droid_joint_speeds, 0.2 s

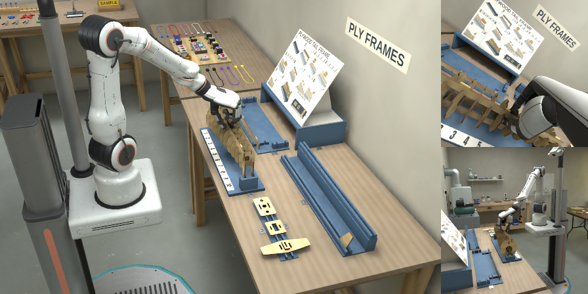R joints -40 -2 132 -72 39 84, 504 242 164, 10 -2 -99, 99 -9 10, 2, tips 21 49 176, 22 84 178, 9 61 101, -14 57 90, -31 56 81. Torso joints 549. Base. Camera 101 -1164 1051, 21 80 -56, 97 -26 0

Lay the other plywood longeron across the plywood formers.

[-0.01, -0.12, -0.15, 0.31, 0.17, -0.47, 0.98, 0.000, 0.000, 0.000, 0.000, 0.000, 0.000, -0.001, -0.002, 0.011, 0.001, -0.001, 0.010, 0.000, 0.000, 0.000, 0.000, 0.000, 0.000, 0.00]
